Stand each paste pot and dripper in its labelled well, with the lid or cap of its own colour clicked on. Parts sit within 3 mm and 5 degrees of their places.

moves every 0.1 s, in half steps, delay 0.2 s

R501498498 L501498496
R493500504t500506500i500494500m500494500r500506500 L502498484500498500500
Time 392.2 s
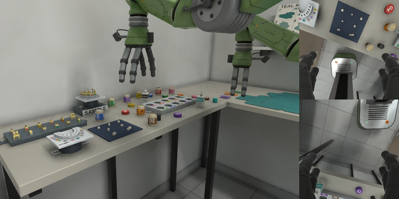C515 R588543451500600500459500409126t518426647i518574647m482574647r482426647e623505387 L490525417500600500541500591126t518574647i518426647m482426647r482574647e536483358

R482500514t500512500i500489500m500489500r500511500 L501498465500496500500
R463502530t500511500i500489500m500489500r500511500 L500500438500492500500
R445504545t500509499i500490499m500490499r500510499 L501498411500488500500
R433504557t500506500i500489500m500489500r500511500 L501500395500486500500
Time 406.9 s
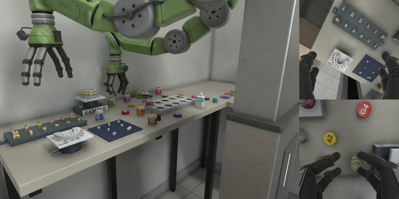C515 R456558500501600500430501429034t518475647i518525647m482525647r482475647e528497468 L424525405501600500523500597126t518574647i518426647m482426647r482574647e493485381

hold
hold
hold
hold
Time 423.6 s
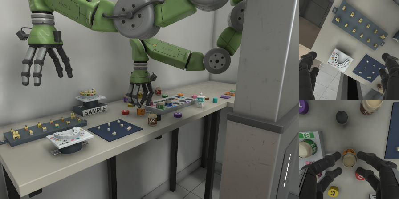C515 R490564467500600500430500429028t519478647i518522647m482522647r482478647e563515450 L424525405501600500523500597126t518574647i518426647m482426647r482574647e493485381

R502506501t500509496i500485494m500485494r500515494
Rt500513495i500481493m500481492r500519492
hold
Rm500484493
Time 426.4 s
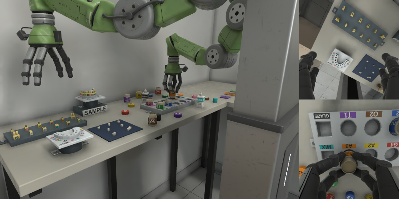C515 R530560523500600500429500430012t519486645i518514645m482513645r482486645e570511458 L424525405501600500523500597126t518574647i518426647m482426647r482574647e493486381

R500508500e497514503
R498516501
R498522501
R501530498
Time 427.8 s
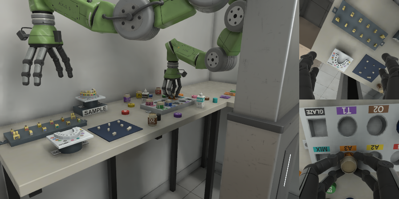C515 R529567523500600500429500430018t520483646i518517646m482516645r482484646e570514458 L424525405501600500523500597126t518574647i518426647m482426647r482574647e493486381

Rt499499500m500503500r500498500
Rt499499501i500501501m500503501r500498501
Rt499499501i500501501
Rr500498501
Rt500499500i500501500
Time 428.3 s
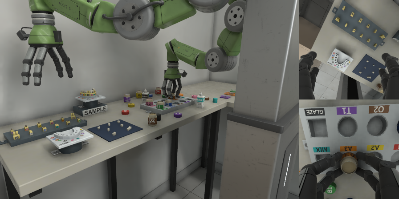C515 R529567523500600500429500430027t519478646i518522646m482521646r482478646e570514458 L424525405501600500523500597126t518574647i518426647m482426647r482574647e493486381

Rm500501500
R502496499t500497500i500503500m500503500r500497500
R502480501
R498462508
R490448530
R479444555m500501500
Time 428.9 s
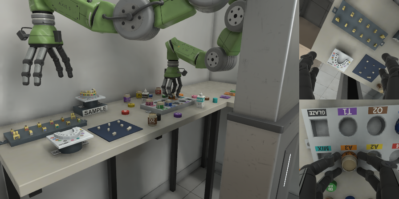C515 R529564523500600500429500430033t519476646i518524647m482524646r482476647e570514458 L424525405501600500523500597126t518574647i518426647m482426647r482574647e493486381

R471464579
R465492592501500502500
R464506598
R464508598
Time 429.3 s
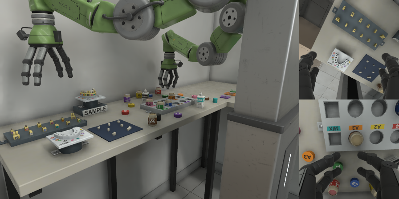C515 R524555537500600500429500430034t519475646i518525647m482525646r482475647e564509469 L424525405501600500523500597126t518574647i518426647m482426647r482574647e493486381

R466508597503500503500
R468506589
R473504570
R481502547
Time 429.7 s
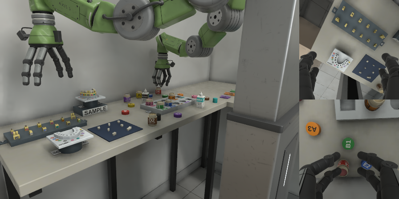C515 R516558558499600500429499429034t519475646i518525647m482525646r482475647e555502488 L424525405501600500523500597126t518574647i518426647m482426647r482574647e493486381

R492502523
R498500506
hold
R503498497502500501500
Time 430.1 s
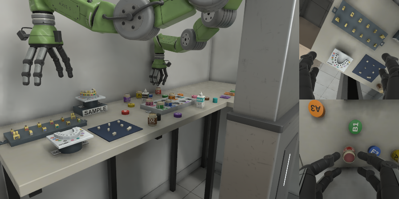C515 R513558567498600501429499429034t519475646i518525647m482525646r482475647e550494498 L424525405501600500523500597126t518574647i518426647m482426647r482574647e493486381

hold
R501500498
R501502498
R501516498
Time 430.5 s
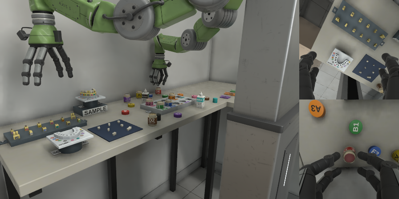C515 R513558567498600502429500429034t519475646i518525647m482525646r482475647e550495498 L424525405501600500523500597126t518574647i518426647m482426647r482574647e493486381

R499530496t500502500i500497500m500498500r500503500
R499538496t500508500i500492500m500492500r500509500
R501538498500500500500t500512500i500488500m500488500r500512500
R502526499t500511500i500489500m500489500r500511500
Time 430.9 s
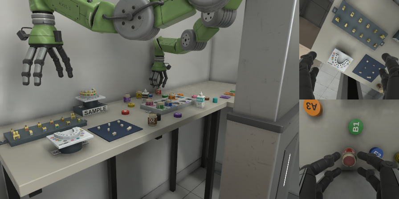C515 R513563567498600502429500430031t519476646i518524647m482524646r482476647e550495498 L424525405501600500523500597126t518574647i518426647m482426647r482574647e493486381

R502512499t500504499i500494498m500494498r500506498
Rt500506497i500488495m500489495r500512495
Rt500511494i500481491m500482491r500518491
hold
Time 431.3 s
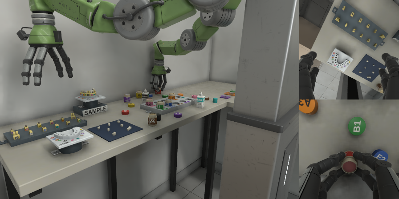C515 R513568567498600501429500429014t519485647i518516647m482516647r482485647e550495499 L424525405501600500523500597126t518574647i518426647m482426647r482574647e493486381

Rm500484493
R501498496
R503482490t499509496
R501468480
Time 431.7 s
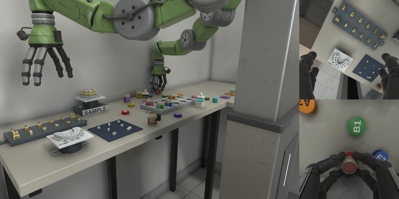C515 R513568567498600501429500429011t519487645i518514645m482514645r482486646e550495499 L424525405501600500523500597126t518574647i518426647m482426647r482574647e493486381

R498468446
R496480412
R495488393
R494492389
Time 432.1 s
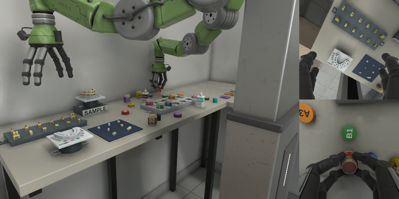C515 R512563559498600502429500429011t519487645i518514646m482514645r482486646e552499493 L424525405501600500523500597126t518574647i518426647m482426647r482574647e493486381

R494494389
R494496389
R494496389
R494496391
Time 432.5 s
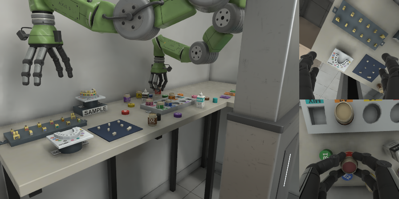C515 R511561536498600502429500430011t519487645i518514645m482514645r482486646e557508475 L424525405501600500523500597126t518574647i518426647m482426647r482574647e493486381

R495496393
R496498398
R497498417
R499498442
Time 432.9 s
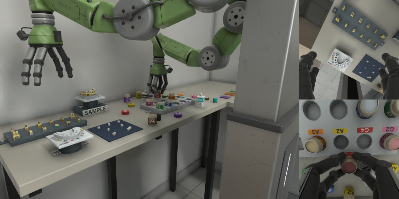C515 R510560513498600502429500430011t519487645i518514646m482514645r482486646e564513460 L424525405501600500523500597126t518574647i518426647m482426647r482574647e493486381

R499498471
R500500492498500499500
hold
hold
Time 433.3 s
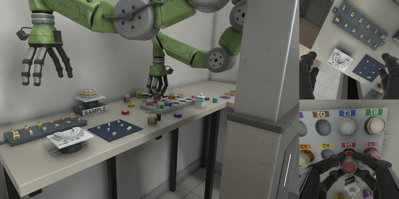C515 R509560502498600502429500430011t519487645i518514646m482514645r482486646e569514454 L424525405501600500523500597126t518574647i518426647m482426647r482574647e493486381

R502506499
R503516497
R503528497
R502532499
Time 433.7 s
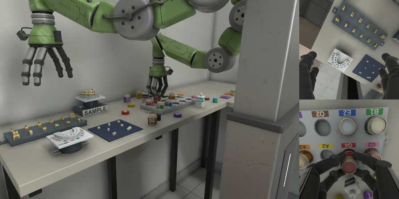C515 R509562502499600501429500430011t519487645i518514646m482514645r482486646e568514454 L424525405501600500523500597126t518574647i518426647m482426647r482574647e493486381

R502522499
R502510499t499507497i500487495m500488496r500513495
Rt500502499i500496499m500496499r500505499
Rt500499500i500501500m500501500r500499500
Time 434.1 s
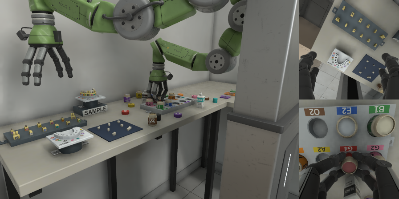C515 R509567502499600501429500429011t519487645i518514645m482514645r482486646e569515453 L424525405501600500523500597126t518574647i518426647m482426647r482574647e493486381

Rt500499500i500501500m500501500r500499500
Rt500498500i500502500m500502500r500499500
Rt500498500i500502500m500502500r500498500
Rt500495500i500505500m500505500r500495500
Rt499494501i500506501m500507501r500493500
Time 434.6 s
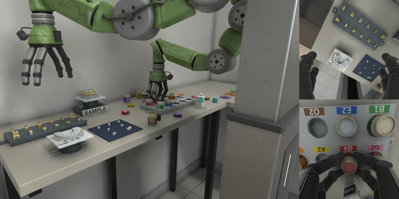C515 R509567502498600501429500429015t519485645i518516646m482516645r482484646e569515453 L424525405501600500523500597126t518574647i518426647m482426647r482574647e493486381

Rt499495501i500506501r500494500
Ri500503501m500502501r500497501
hold
hold
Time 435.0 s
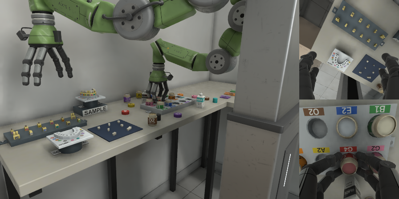C515 R509567502499600501429500429027t518479646i518521646m482522646r482478646e569516453 L424525405501600500523500597126t518574647i518426647m482426647r482574647e493486381

R500480500r500501500
R499460504t500497500i500502500m500503500r500498500
R492438516
R481426532i500502500m500502500
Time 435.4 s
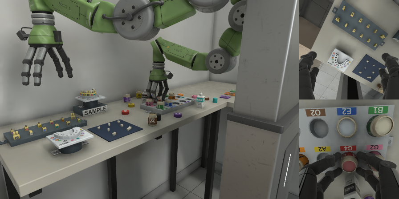C515 R509564502498600501429500430029t518478646i518523647m482522647r482477647e569515453 L424525405501600500523500597126t518574647i518426647m482426647r482574647e493486381

R465440553501500502500
R454464573503500503500
R449482584503500503500
R448494586505498503500
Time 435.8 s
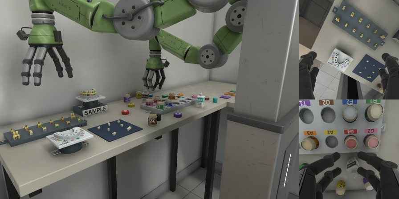C515 R503552511497600502429500430034t518475646i518525647m482525647r482475647e562511459 L424525405501600500523500597126t518574647i518426647m482426647r482574647e493486381

R446498585505500505500
R447500583505500505500
R452512580505500505500
R457524569
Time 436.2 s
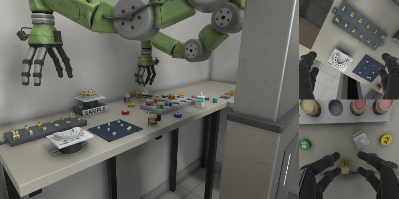C515 R491551530495600504429500429034t518475646i518525647m482525647r482475647e550506473 L424525405501600500523500597126t518574647i518426647m482426647r482574647e493486381

R472534542503500503500
R490536516
R501526502
hold
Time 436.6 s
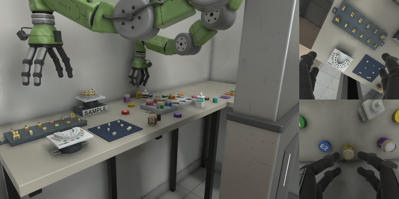C515 R483556543494600506430500429034t518475646i518525647m482525647r482475647e541499484 L424525405501600500523500597126t518574647i518426647m482426647r482574647e493486381

hold
hold
R502516499
R502532499t500502500i500497500m500497500r500504500
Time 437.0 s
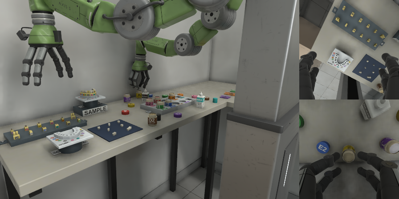C515 R484558543493600506430500429034t518475646i518525647m482525647r482475647e542500483 L424525405501600500523500597126t518574647i518426647m482426647r482574647e493486381

R502542499t500508500i500491500m500491500r500509500
R502540499t500511500i500488500m500488500r500513500
R503528497500500500500t500511500i500493500m500489500r500506500
R502512499t500505500i500494499m500494499r500506499
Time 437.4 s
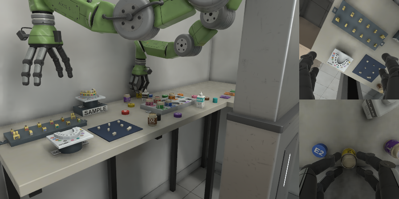C515 R484566543494600506430500429024t518480646i518520647m482520647r482480647e542501483 L424525405501600500523500597126t518574647i518426647m482426647r482574647e493486381

Rt500502499i500494498m500495498r500506498
Rt500507496i500486494m500488494r500514494
Rt500512494i500480491m500481491r500520491
Rt500512494m500481491r500521490
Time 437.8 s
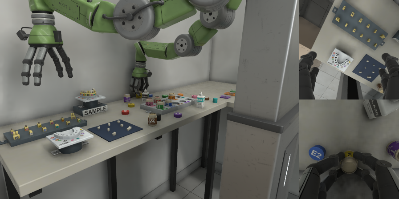C515 R484568543493600507430500429015t518484647i518515647m482515647r482485647e541501483 L424525405501600500523500597126t518574647i518426647m482426647r482574647e493486381

R505500497m500482492r500520491
R507484496
R511468490t499510496r500519492
R530460473t499506498i500487495m500488496r500513495
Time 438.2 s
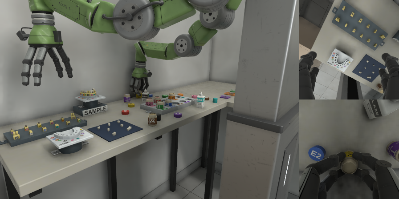C515 R484568543494600506430500429012t519486645i518514646m482514646r482486646e542501483 L424525405501600500523500597126t518574647i518426647m482426647r482574647e493486381

R553466454t499507498i500486495m500487495r500514495
R572480440t499509497i500485494m500485494r500516494
R578492434t500511496i500483493m500483493r500519492
R580500432t500511495i500482492m500482492r500520491
